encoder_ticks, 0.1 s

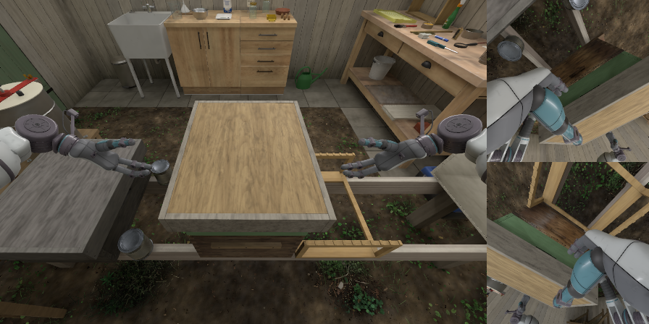R joints 61 74 -48 93 130 -72 91, 633 -368 955, 1 100 -1, 2 -1 -100, 111, tips 21 -8 153, 30 123 155, 6 124 154. L joints 63 73 -50 93 130 -71 91, 636 349 953, -1 -100 1, -2 1 100, 110, tips 21 7 153, 30 -124 155, 5 -124 154. Torso joints 463. Base. Head 0 49. Camera 203 0 1419, 66 0 -75, 0 -100 0
2744,2889,1506,3102,3527,1230,3082,111,21,-8,153,30,123,155,6,124,154,2770,2875,1475,3105,3529,1239,3082,110,21,7,153,30,-124,155,5,-124,154,463,0,0,2048,2048,2603

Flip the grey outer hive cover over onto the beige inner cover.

done
